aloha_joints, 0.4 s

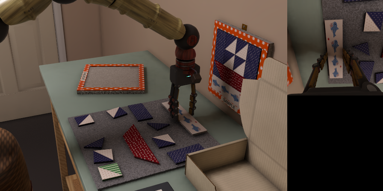R joints -2 35 20 67 0 56 -93, 749 21 37, 2 0 -100, -100 -8 -1, 56. Torso joints 119. Base. Camera 271 -937 653, 29 84 -46, 95 -32 0
[-0.030, 0.619, 0.344, 1.174, -0.005, 0.983, -1.619, 0.42, 0.119, 0.000, 0.000, 0.000]

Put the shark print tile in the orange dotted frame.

[-0.059, 0.454, 0.368, 1.289, -0.007, 0.891, -1.568, 0.35, 0.119, 0.000, 0.000, 0.000]
